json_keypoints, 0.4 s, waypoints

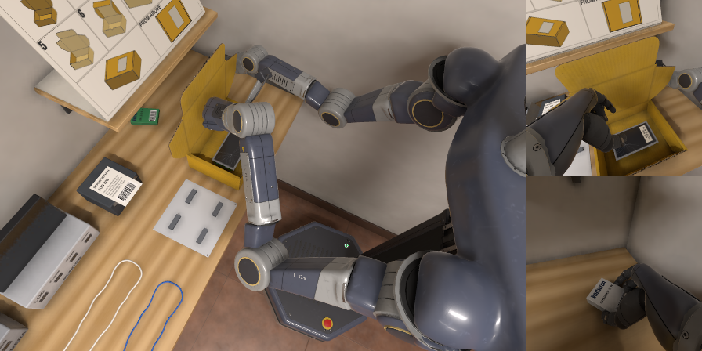R 713 -368 19, 36 37 -85, 72 -70 0, 34, tips 15 13 124, 15 79 125, 6 45 63, -10 42 56, -22 41 52. L 529 -122 214, -7 -42 -90, -100 8 4, 29, tips 15 -16 125, 15 -77 125, 6 -43 74, -10 -40 66, -21 -39 60. Base. Camera 340 335 889, 6 -44 -90, -93 -35 11
{"right": {"points": [670.0, -412.7, 121.4, 694.0, -349.0, 19.0, 732.7, -386.5, 18.9], "thumb": [14.9, 13.1, 124.2], "index": [15.3, 78.9, 125.3], "middle": [6.0, 44.9, 62.7], "ring": [-9.7, 41.7, 56.4], "little": [-21.8, 41.2, 51.7]}, "left": {"points": [536.8, -71.3, 322.0, 504.2, -120.3, 214.6, 553.4, -124.2, 212.8], "thumb": [15.0, -16.0, 124.6], "index": [15.1, -77.3, 125.4], "middle": [6.4, -43.4, 74.5], "ring": [-9.8, -40.5, 66.3], "little": [-21.3, -39.2, 59.5]}, "base": [0.0, 0.0, 0.000]}

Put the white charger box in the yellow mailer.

{"right": {"points": [665.8, -414.2, 144.3, 692.9, -354.8, 41.8, 721.0, -381.0, 41.3], "thumb": [16.0, 28.5, 122.2], "index": [16.0, 64.1, 123.3], "middle": [6.0, 45.1, 62.4], "ring": [-10.7, 43.7, 55.4], "little": [-21.3, 40.9, 51.9]}, "left": {"points": [536.7, -71.3, 322.1, 504.0, -120.3, 214.6, 553.3, -124.2, 212.8], "thumb": [15.1, -15.9, 124.8], "index": [14.9, -77.8, 124.7], "middle": [6.4, -43.4, 74.8], "ring": [-9.8, -40.5, 66.6], "little": [-20.6, -39.5, 59.2]}, "base": [0.0, 0.1, 0.000]}
